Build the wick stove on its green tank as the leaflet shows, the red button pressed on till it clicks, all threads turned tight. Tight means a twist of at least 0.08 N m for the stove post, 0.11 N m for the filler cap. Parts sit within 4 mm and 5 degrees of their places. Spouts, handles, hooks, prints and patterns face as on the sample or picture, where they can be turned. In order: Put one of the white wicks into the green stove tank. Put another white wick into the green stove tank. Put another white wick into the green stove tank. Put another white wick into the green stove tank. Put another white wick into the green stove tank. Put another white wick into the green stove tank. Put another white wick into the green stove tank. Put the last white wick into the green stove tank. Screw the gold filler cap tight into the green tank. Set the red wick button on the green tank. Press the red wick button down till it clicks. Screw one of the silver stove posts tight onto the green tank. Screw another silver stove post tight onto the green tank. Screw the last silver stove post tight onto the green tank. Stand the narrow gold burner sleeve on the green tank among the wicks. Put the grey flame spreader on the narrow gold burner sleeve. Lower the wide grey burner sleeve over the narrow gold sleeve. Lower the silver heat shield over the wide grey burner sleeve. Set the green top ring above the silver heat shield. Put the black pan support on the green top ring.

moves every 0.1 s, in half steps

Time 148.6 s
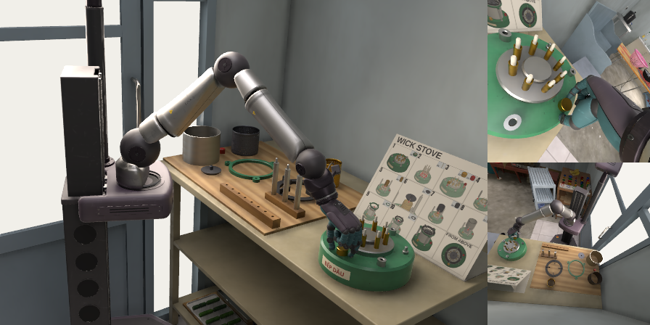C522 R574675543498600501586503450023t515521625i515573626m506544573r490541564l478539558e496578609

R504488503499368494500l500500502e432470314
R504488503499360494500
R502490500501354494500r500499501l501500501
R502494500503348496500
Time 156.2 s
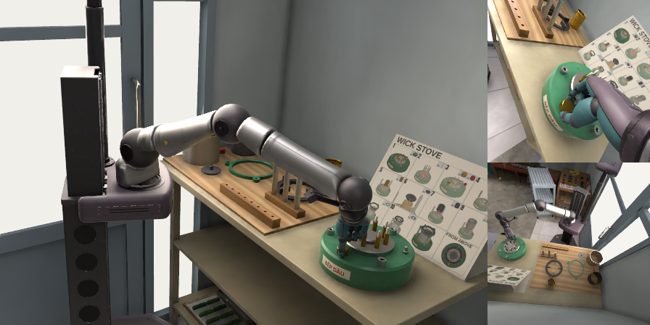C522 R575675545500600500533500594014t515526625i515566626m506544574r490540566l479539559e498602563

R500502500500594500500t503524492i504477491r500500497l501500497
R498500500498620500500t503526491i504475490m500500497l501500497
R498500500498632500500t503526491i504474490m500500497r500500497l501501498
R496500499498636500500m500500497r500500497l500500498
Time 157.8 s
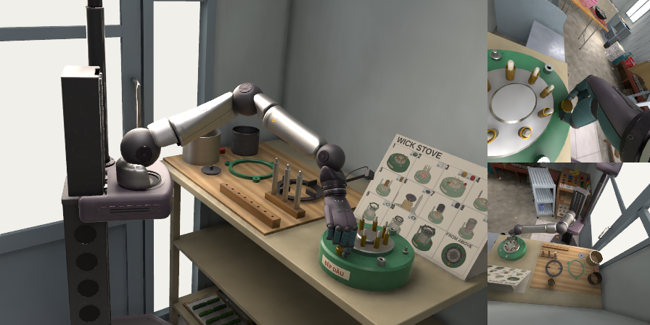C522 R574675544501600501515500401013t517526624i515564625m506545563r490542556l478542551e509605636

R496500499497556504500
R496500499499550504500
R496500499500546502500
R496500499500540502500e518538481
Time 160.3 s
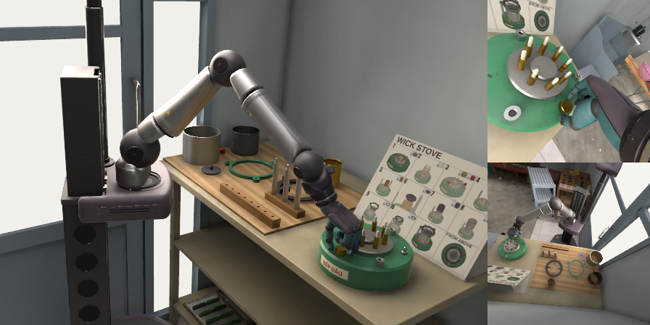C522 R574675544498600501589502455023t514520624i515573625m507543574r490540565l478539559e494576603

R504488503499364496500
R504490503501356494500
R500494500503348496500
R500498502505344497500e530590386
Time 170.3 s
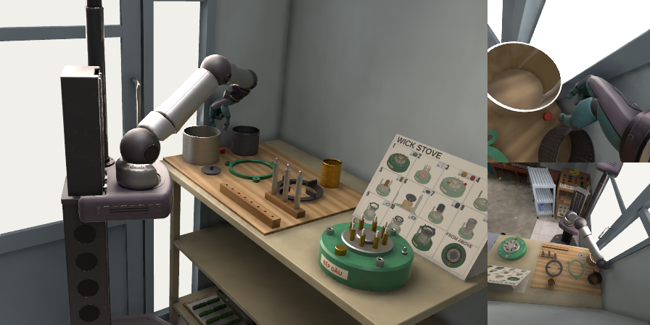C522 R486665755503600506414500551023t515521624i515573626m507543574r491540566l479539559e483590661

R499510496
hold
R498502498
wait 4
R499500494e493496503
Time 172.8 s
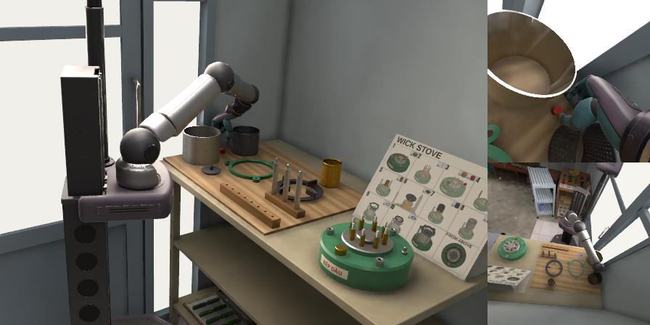C522 R489679755503600506414500551023t515521624i515573626m507543574r491540566l479539559e486596663

R504526499
hold
hold
hold
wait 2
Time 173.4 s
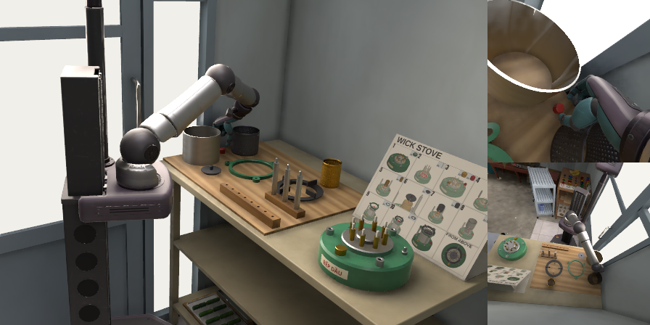C522 R490682755503600506414500552023t515521624i515573626m507543574r491540566l479539559e487598664

hold
R498510498
R499520496
R499532496
R499536496500502498500
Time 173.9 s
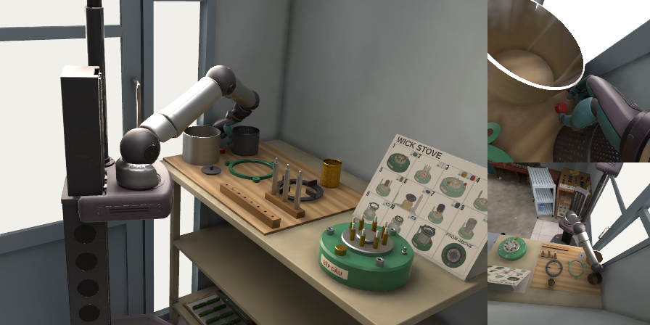C522 R490685755503600506414500552023t515521624i515573626m507543574r491540566l479539559e487599664

R498534498
R498526498
R498516498
hold
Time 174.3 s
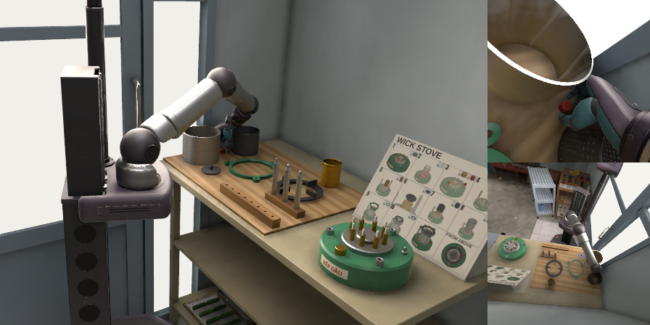C522 R490689755504600506415500552023t515521624i515573626m507543574r491540566l479539559e488600665

hold
R498502498
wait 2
Rt500505500i500493500
hold
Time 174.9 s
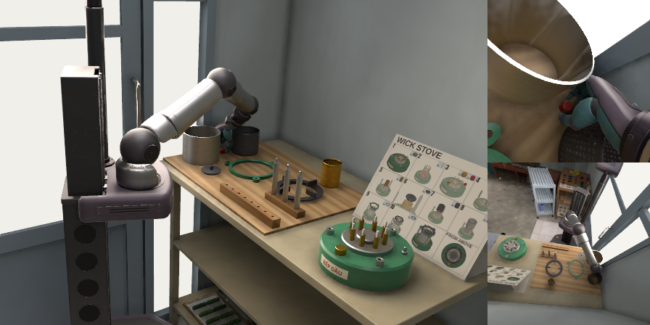C522 R490689755504600506415501552019t515523624i515570626m507543574r491540566l479539559e488601665

Rt500505500i500493500
Rt500505500i501493500
Rt500504500i501493500
Rt500504500i501493500
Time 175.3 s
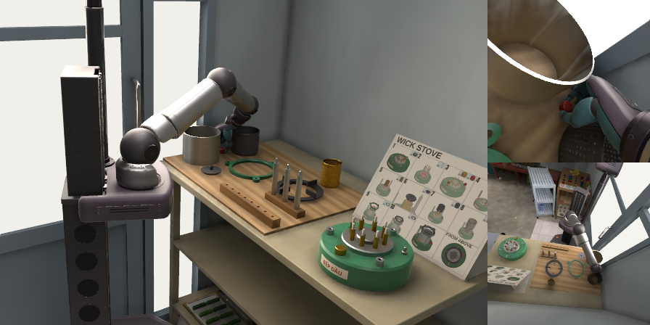C522 R490689755504600506415500552011t515527625i515563626m507543574r491540566l479539559e488601665

Rt500503499i500495498
Rt501509498i501491497m500500498r499501498l500501498
Rt501515496i502487495m500500497r500500497l501500497
Rt501516495i502487495l501501497
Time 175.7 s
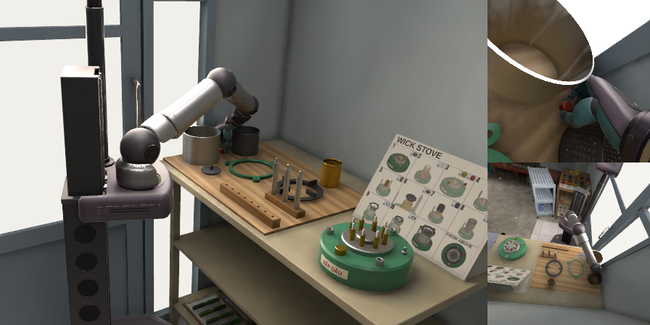C522 R490689755504600506415501552009t515528624i515562625m507544572r490540563l479539557e488601665

Rt501516495i502485495m500500497r500500497l501501497
Rt501515496m500500497r500500497
Rm500500497l500500498
Rm500500497r500500497l500500498
hold
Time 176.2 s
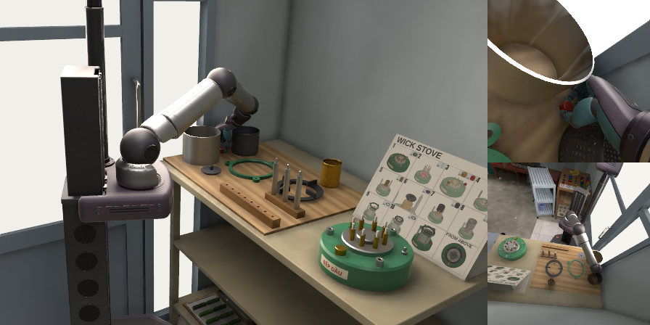C522 R490689755504600506415501552009t515529624i515562625m507544568r491540559l479540554e488601665

Rm500500497r500501497l500501498
R498498498
R498484498m500500497l500501498
R498466498m500500497r499501499
R500436498
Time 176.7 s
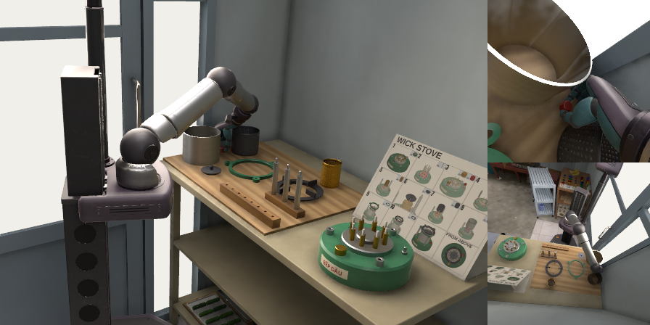C522 R490687755504600506415501552009t515529624i515562625m507544564r490541557l478541551e488600664

R500408498
R500382498m499501499r500502499
R499370496
R504370489500506500500
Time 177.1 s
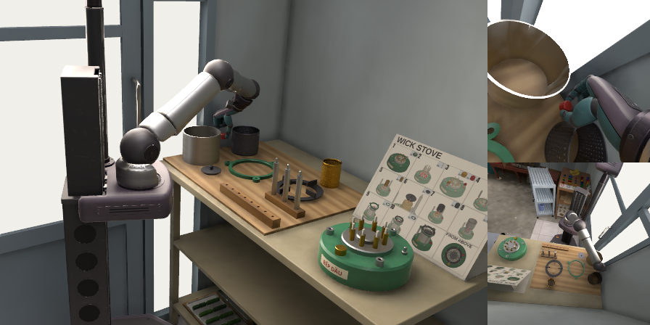C522 R490671755504600506415500552009t515529624i515562625m506545563r490543556l478541551e485593661

R512382478500512500500
R527406454500518500500
R542430429500522502500
R559456407500524502500e497436422
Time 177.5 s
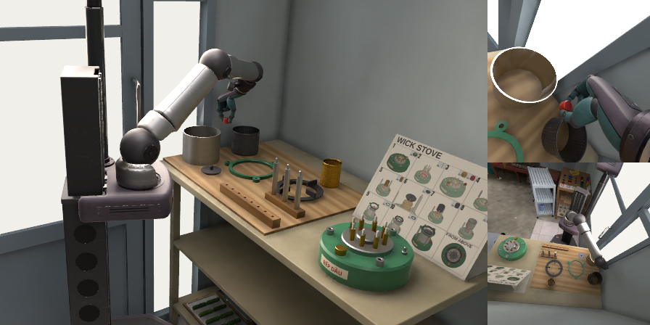C522 R492656751505600506418501557009t515529624i515562625m506545562r490543556l478541551e483583654

R568478393500526500500
R567492395500524500500
R559500406500522500500
R544500429500516500500
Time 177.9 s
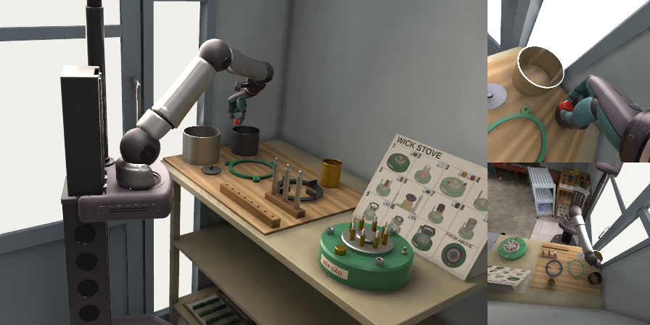C522 R504652734505600505428500569009t515529624i515562625m506545562r490543556l478541551e483574641

R528500452
R513500474
R507500487498502500500
hold
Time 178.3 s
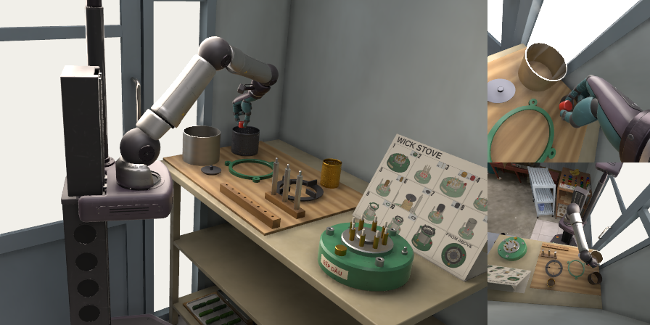C522 R508652728505600505431500572009t515529624i515562625m506545562r490543556l478541551e483573637

hold
hold
R498492498
R498480498
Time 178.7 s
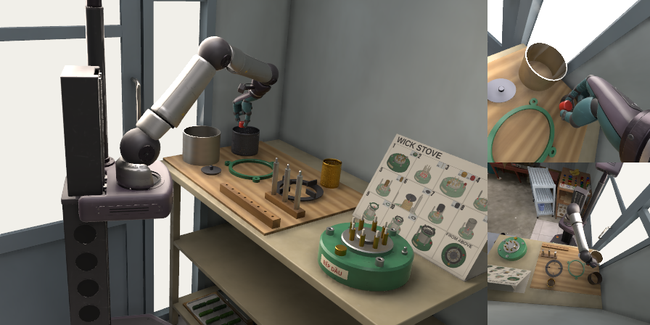C522 R508651728505600504431501572009t515529624i515562625m506545562r490543556l478541551e483573637

R498468498
R496460497
R496466497
R498474498
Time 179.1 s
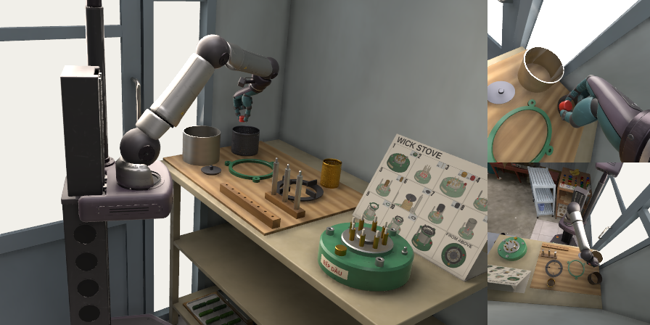C522 R508646728505600504431501572009t515529624i515562625m506545562r490543556l478541551e481571636

hold
hold
R498498498
hold
hold
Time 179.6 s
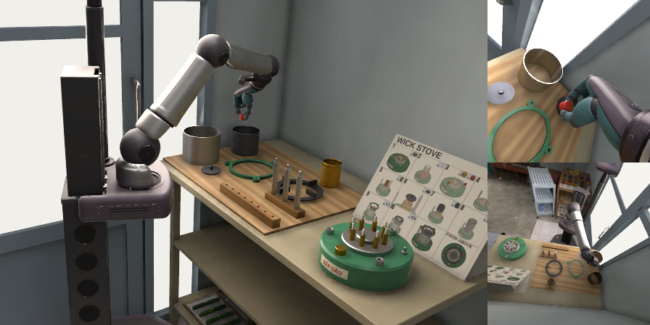C522 R508644728505600504431501572009t515529624i515562625m506545562r490543556l478541551e481571636

B501497500
B504489500
B509478501
R501500494502500500500 B513465501
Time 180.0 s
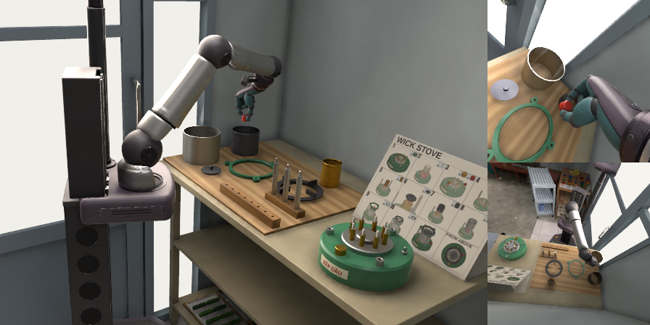C522 R510644725505600504431501572009t515529624i515562625m506545562r490543556l478541551e484571633

B517455500
R499500496 B520447500
B523442501
B524438501
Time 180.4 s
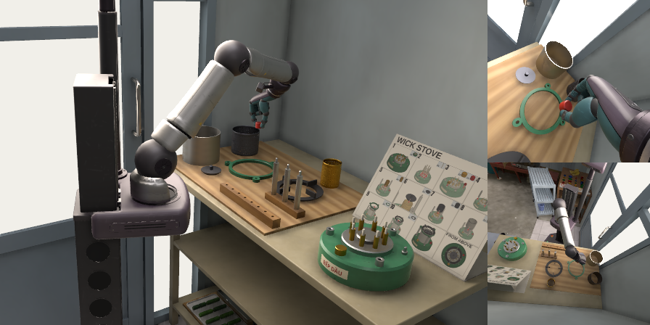C522 R525644703505600505431500572009t515529624i515562625m506545562r490543556l478541551e496571614

B524438501
B522440500
B520445500
B518452500
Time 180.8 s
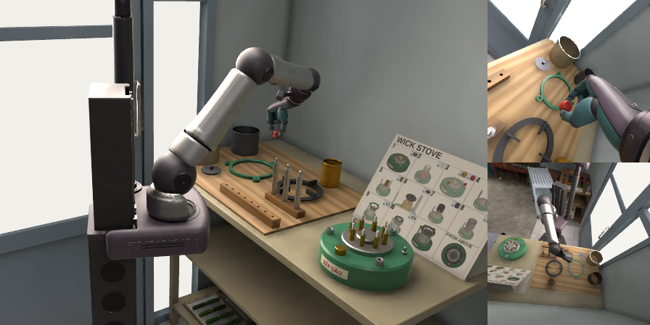C522 R539644681505600505431500572009t515529624i515562625m506545562r490543556l478541551e511571591

B515461501
B511472501
B507484500
hold
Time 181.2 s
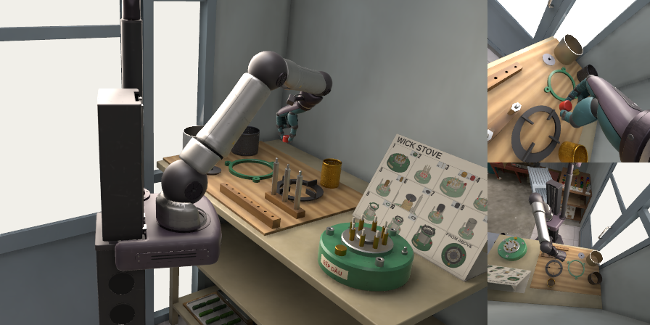C522 R545644671505600505431500572009t515529624i515562625m506545562r490543556l478541551e519571580

hold
hold
hold
hold
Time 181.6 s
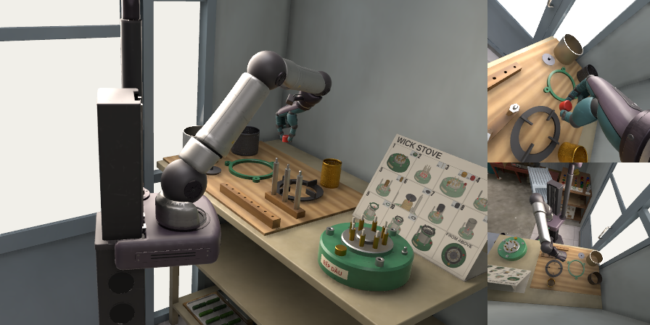C522 R545644672505600505431500572009t515529624i515562625m506545562r490543556l478541551e519571580

hold
hold
hold
R502486490500506500500
R511474478500512500500
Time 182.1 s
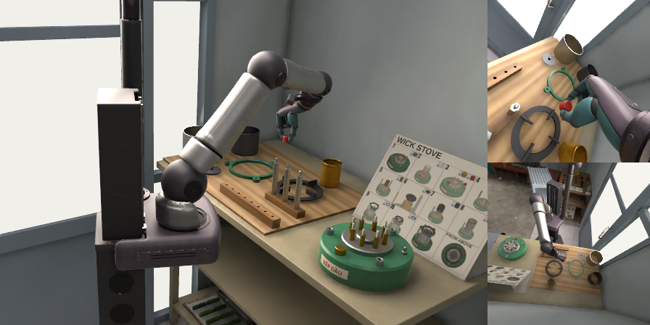C522 R545644672505600505431500572009t515529624i515562625m506545562r490543556l478541551e519571580

R529470449500522500500
R547478420500532500500
R562492394500540500500
R569502379500546500500
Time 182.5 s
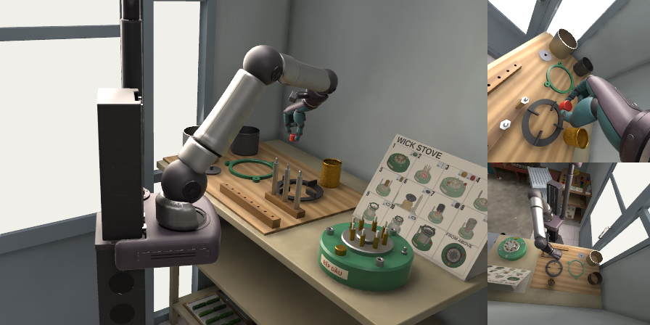C522 R550640664506600504440500580009t515529624i515562625m506545562r490543556l478541551e515566572

R572512372500548500500
R575516370500548500500
R575520370500548500500
R575520370498548500500
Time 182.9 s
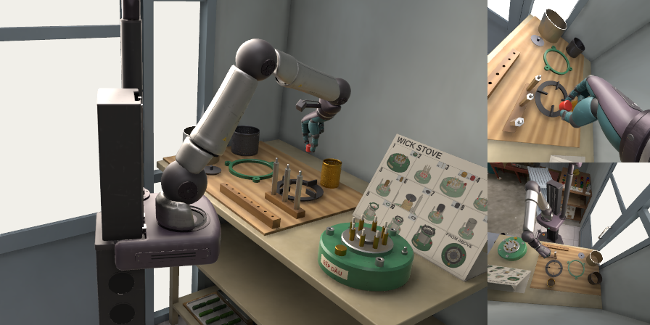C522 R563642642506600502466500594009t515529624i515562625m506545562r490543556l478541551e510561562

R575520368498550500500
R575520370498550500500
R575520368500550500500
R575520370500548500500
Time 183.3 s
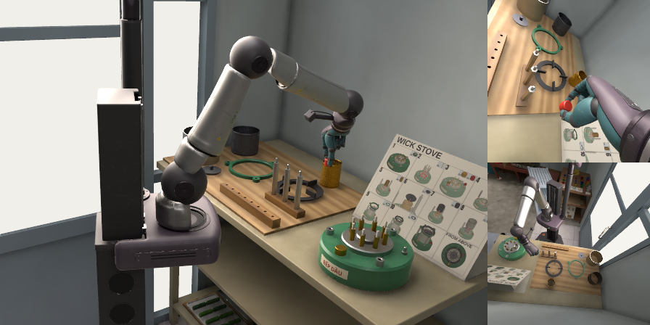C522 R576645622506600500492501600009t515529624i515562625m506545562r490543556l478541551e507559555

R575520368500548498500
R575520370498548500500e500500482
R575520370498548500500
R575522370498550500500
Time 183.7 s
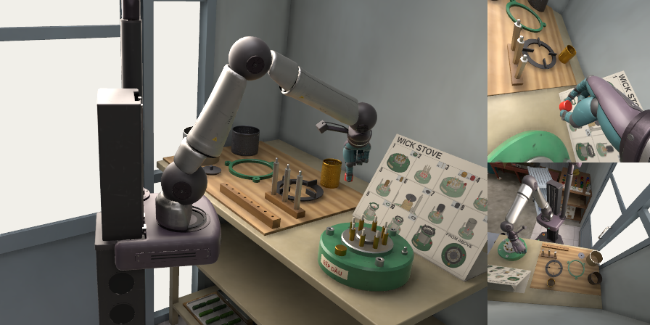C522 R588648601506600498519501598009t515529624i515562625m506545562r490543556l478541551e507559552

R577522370500550498500
R577522369500550498500
R577520369500548498500
R575522370500548500500
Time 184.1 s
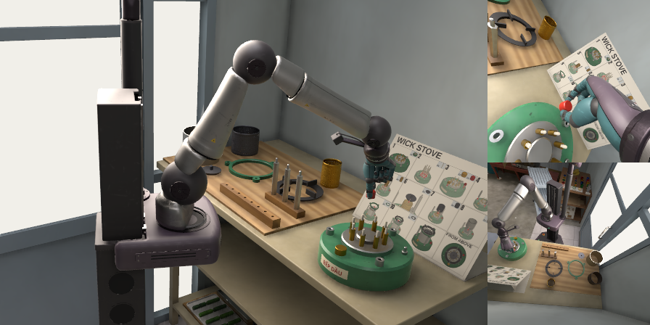C522 R600651581506600497545500590009t515529624i515562625m506545562r490543556l478541551e510560548

R574528372498548500500
R572536376498550500500
R565552389498548500500
R553564407500544500500
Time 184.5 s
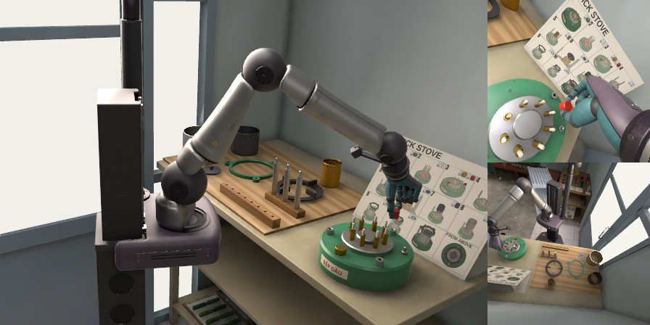C522 R612656561504600495567501575009t515529624i515562625m506545562r490543556l478541551e516564544

R535568438500532500500
R520558463498522498500
R507538485498512498500
hold
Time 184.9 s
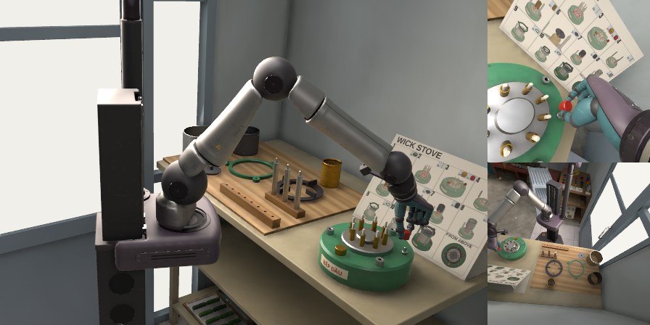C522 R617666553503600494577501564009t515529624i515562625m506545562r490543556l478541551e521568542

R498508500
hold
hold
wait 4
R498500502
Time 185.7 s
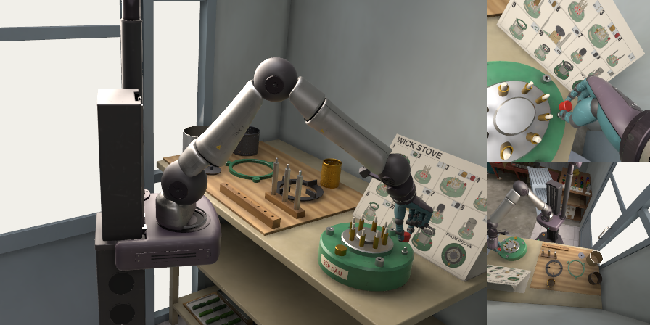C522 R617667553504600494578501563009t515529624i515562625m506545562r490543556l478541551e522568542

hold
hold
R498494498502504500500
R499486494502506500500
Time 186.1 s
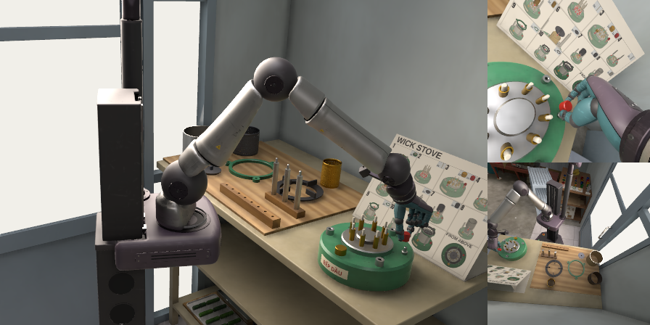C522 R617667553504600494578501563009t515529624i515562625m506545562r490543556l478541551e522568543

R503486484500510500500
R505494476500512500500
R505506476500512500500
R504514482500510500500
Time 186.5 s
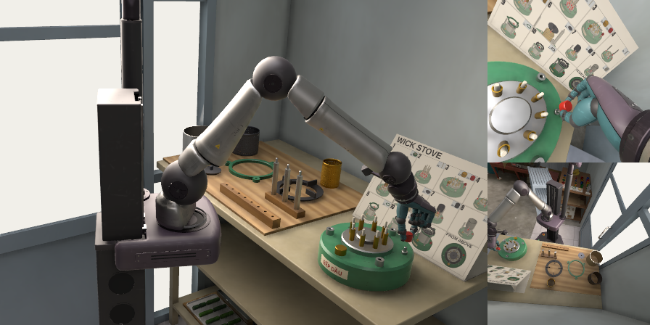C522 R618665550503600494582501558009t515529624i515562625m506545562r490543556l478541551e521567543

R500514492
hold
hold
R498502500
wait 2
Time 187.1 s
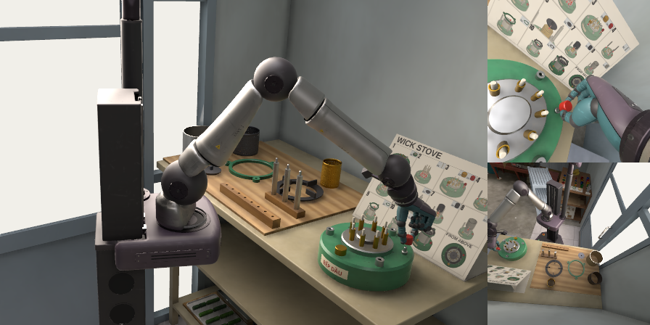C522 R618667550503600494583501556009t515529624i515562625m506545562r490543556l478541551e522568543

hold
R495502497
R491504494
R491504494
hold
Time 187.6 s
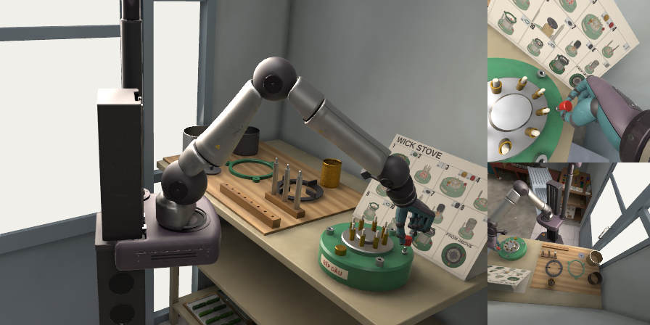C522 R617667549503600494583501556009t515529624i515562625m506545562r490543556l478541551e521568542

hold
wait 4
R498506500502500502500
R498510498501500506500e512506513
R498514498502500509500
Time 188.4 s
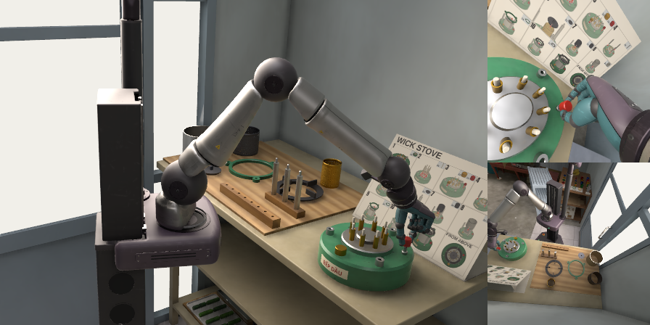C522 R617668549501600494583502556009t515529624i515562625m506545562r490543556l478541551e522568542

R500514500500500508500
R498512500501502506500
hold
hold
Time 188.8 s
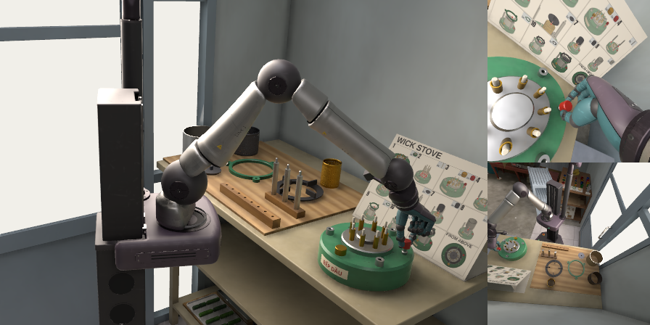C522 R617670549498600495583505556009t515529624i515562625m506545562r490543556l478541551e524569544

hold
hold
R498508498
R498512500
R498514500
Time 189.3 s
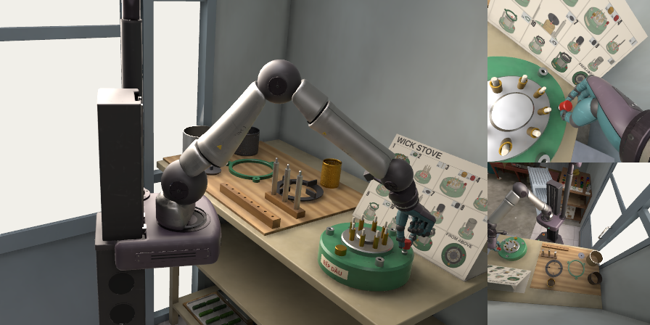C522 R617670549498600495583505555009t515529624i515562625m506545562r490543556l478541551e524569544

hold
hold
hold
hold
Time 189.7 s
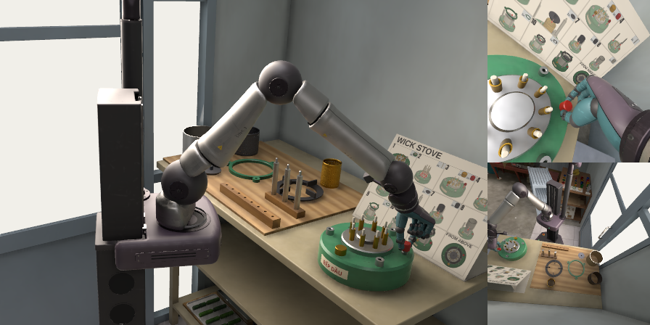C522 R617671549498600495583505555009t515529624i515562625m506545562r490543556l478541551e524570544

R498504500t503522493i504479492m500500501
R498508500t504526490i505474489
R498512500t504527490
R496512499t503526490i504473489
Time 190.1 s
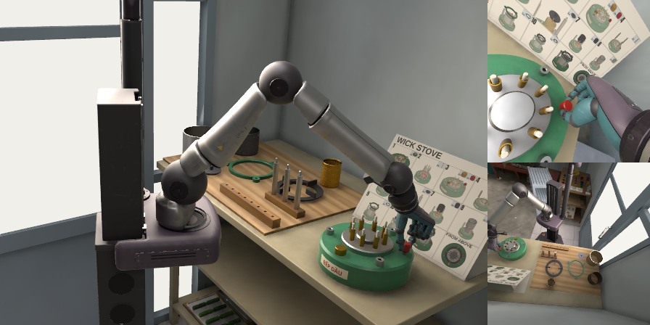C522 R617672549498600495583505555008t516530624i515562625m506545563r490543556l478541551e525570543

Ri505473489
R496508499
hold
hold
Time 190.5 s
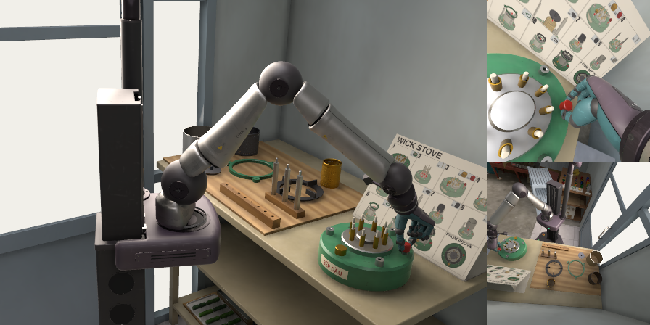C522 R617672549498600495583504555008t515531624i516562626m506545563r490543556l478541551e525570543

R498512500
R498516500
hold
R496516499
